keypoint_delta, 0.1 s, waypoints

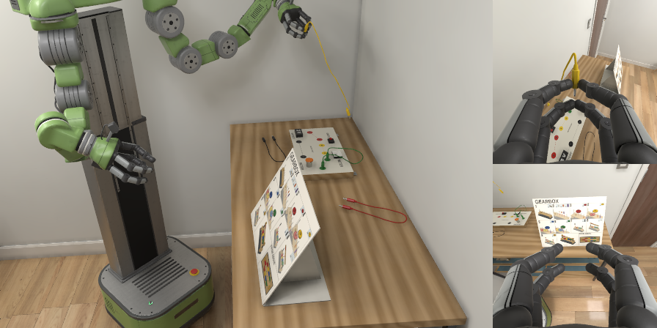R -299 615 1021, 84 53 5, 6 0 -100, 34, tips 18 -25 147, 18 25 147, -18 25 146, -18 -25 146. L 197 451 1721, 40 47 -79, -89 0 -45, 6, tips 18 11 146, 18 -11 146, -18 -5 146, -18 6 145. Base. Camera 980, -2 51 86, 100 5 0

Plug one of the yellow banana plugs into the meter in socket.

R499499501500500496499500505t500500500i500500500m500500500r500500500 L499500502505499503494499497t500489495i500516492m500514493r500486493 B501500500
